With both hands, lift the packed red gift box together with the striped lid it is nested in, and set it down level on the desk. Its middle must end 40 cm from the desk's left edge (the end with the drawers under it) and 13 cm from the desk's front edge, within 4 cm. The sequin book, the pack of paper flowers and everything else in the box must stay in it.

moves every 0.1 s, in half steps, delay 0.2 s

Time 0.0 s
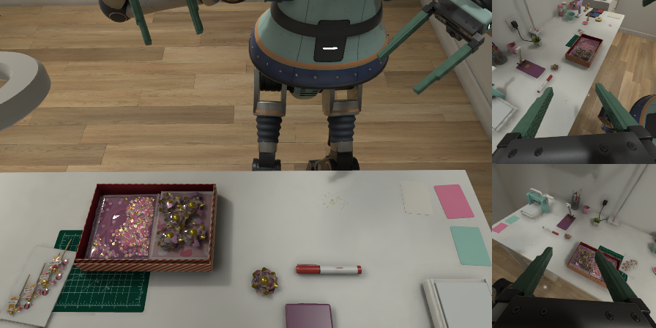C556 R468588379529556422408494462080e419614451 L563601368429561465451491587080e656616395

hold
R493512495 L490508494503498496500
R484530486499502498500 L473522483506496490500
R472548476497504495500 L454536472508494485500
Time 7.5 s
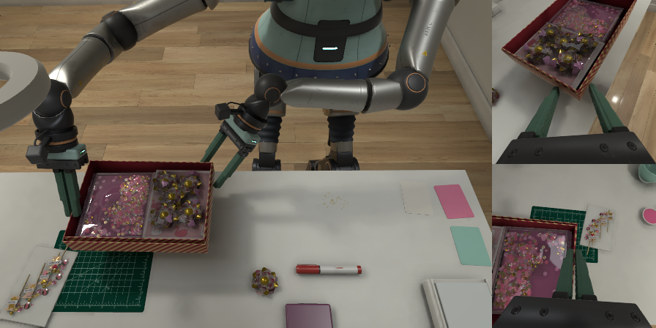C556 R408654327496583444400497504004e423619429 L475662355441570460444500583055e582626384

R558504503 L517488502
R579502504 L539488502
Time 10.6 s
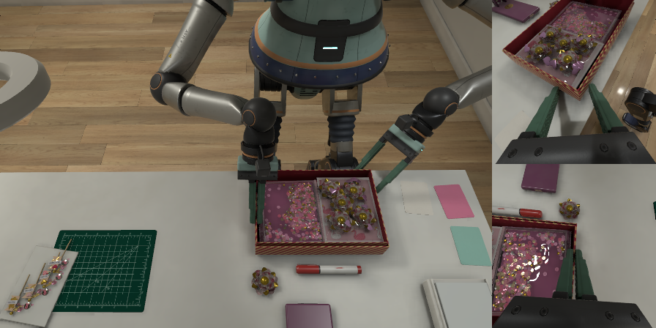C556 R502670329497583444400498503004e451642405 L568677358441569459443500582055e667622412

R515496508 L485498501
R511492508 L490496503
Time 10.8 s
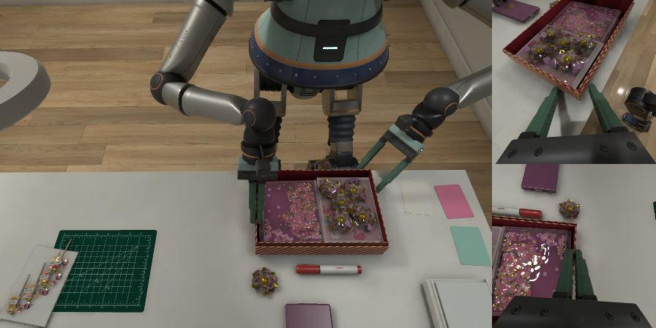C556 R502670329497583444400498503004e451642405 L568677358441569459443500582055e667622412

R506488511 L500492504
R501478522 L515486510
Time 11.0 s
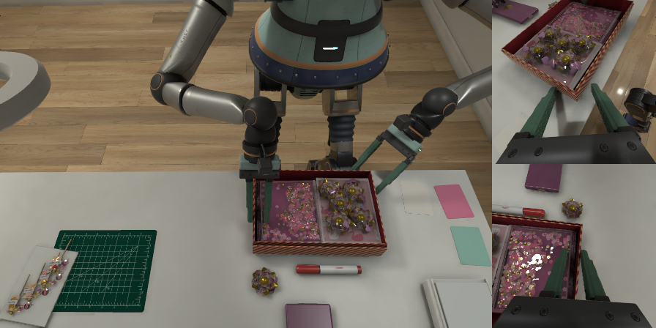C556 R503670330498583444400499501029e451642405 L566677358440569459444500583069e667623412

R500466538 L526476516
R499450555e476478501 L537464523
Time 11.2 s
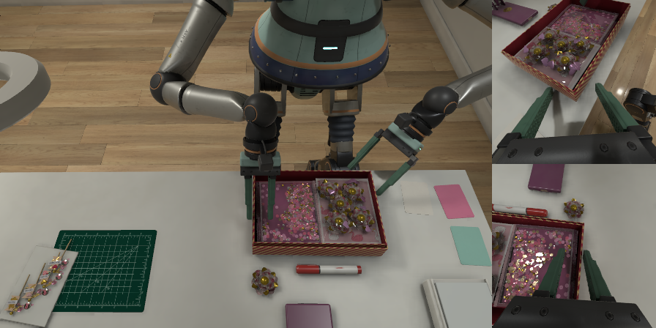C556 R504669331499583444400499501034e450642405 L567676359439568459444500583080e667622412

R500444564e465458494 L542458528
R500448561e464446487 L539462527
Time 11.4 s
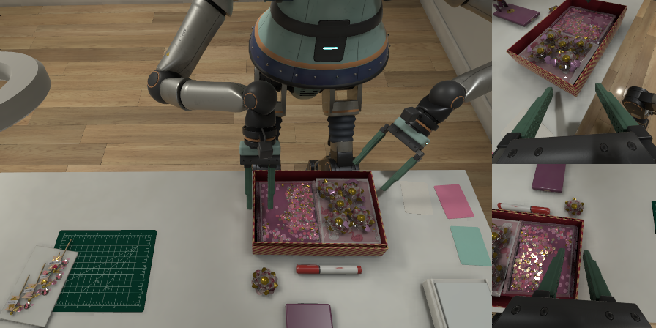C556 R504664336499583444400500501034e449641406 L570673361439568460444500583080e670620415

R499458550e471448488 L532470522
R499476528e485468492 L517482511
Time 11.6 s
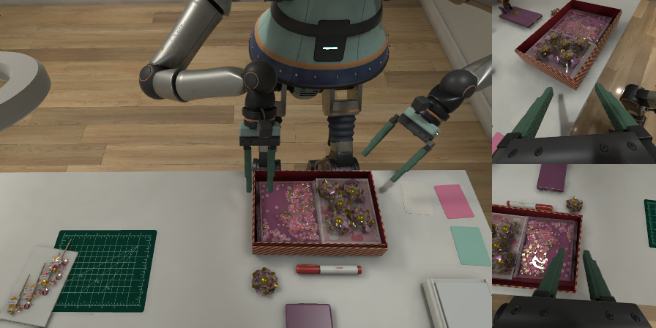C556 R504658343499582443400500501034e445637405 L575668364439568459444500583080e673615419

hold
R500500500 L500502500
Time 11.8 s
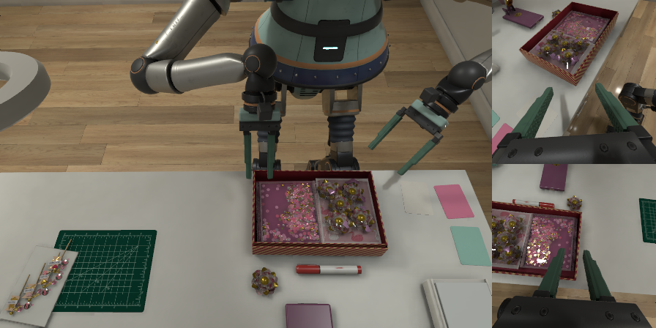C556 R504653348499582443400500501034e442631404 L578665366439568459444500583080e676611424

hold
hold
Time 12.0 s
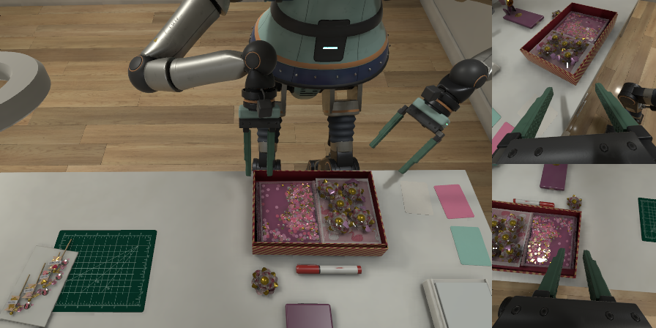C556 R504653349499583444400500501034e441630404 L578665366439568459444499583080e676610425

hold
hold
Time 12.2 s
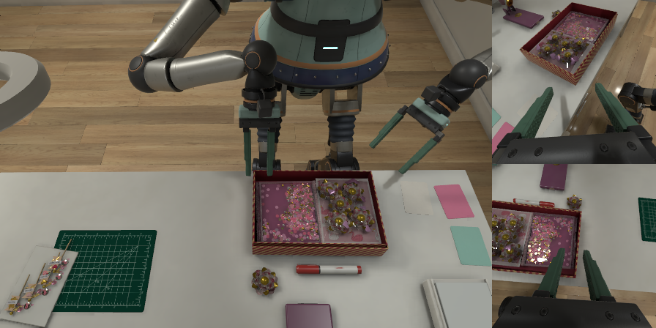C556 R504653349499583444400500501034e442630404 L578665366439568459444499583080e676610425

hold
hold
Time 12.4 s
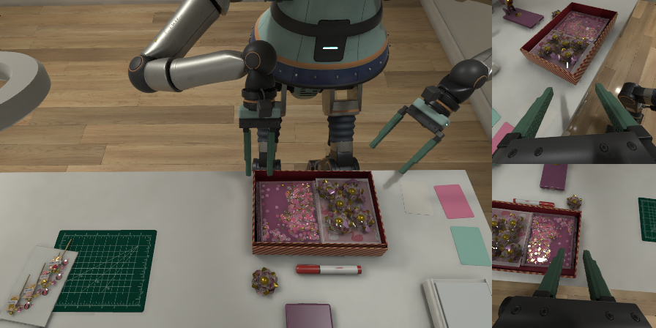C556 R504653349499583444400500501034e442630404 L578665366439568460444499583080e676610425

hold
hold
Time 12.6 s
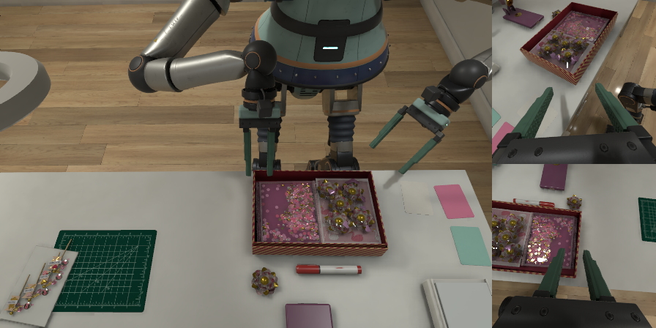C556 R504653349499583444400500501034e442630404 L578665366439568460444499583080e676610425

hold
hold
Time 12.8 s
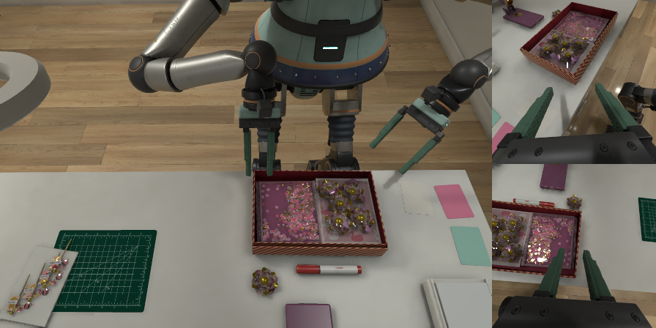C556 R504653349499583444400500501034e442630404 L578665366439568460444499583080e676610425

done
